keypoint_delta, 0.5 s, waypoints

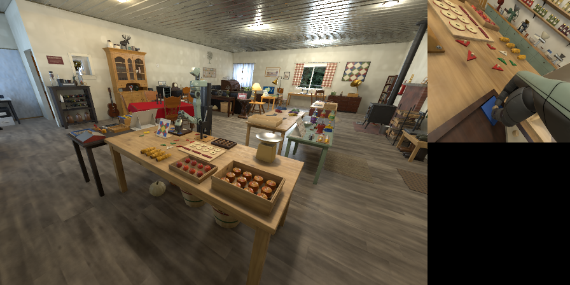R -444 710 2070, -1 100 0, -24 0 -97, 0, tips 19 44 148, 22 71 149, 8 53 80, -13 50 72. Base. Camera 756, 1 38 92, 100 -3 0

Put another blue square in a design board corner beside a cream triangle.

R500501498500501499499500499t501502499i500498500m500500501r500499501 B500500500
